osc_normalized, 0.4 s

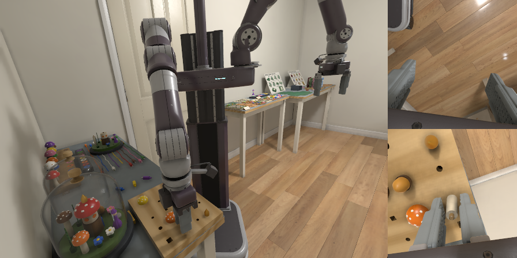R 536 -61 826, 0 0 -100, 84 55 0, 23. L 68 547 1057, 0 0 -100, 0 100 0, 94. Base. Camera 879 25 1199, -94 -10 -32, -8 99 -8

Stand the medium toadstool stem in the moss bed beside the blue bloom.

[-0.001, 0.002, -0.001, 0.002, -0.003, 0.000, 0.79, 0.000, 0.000, 0.000, 0.000, 0.000, 0.000, -1.00, 0.000, 0.000, 0.000]
